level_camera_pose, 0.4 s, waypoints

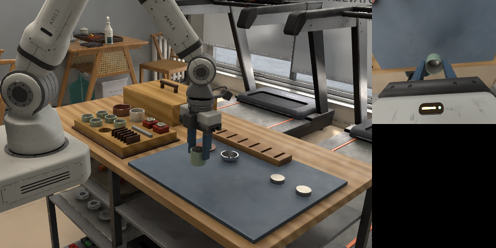R 43 436 948, 0 100 0, 66 0 -75, 43. Base. Camera 554, 1 35 94, 100 -2 0
R511609487500600500566500425043 B500500500

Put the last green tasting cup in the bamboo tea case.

R487609516500600500566500425038
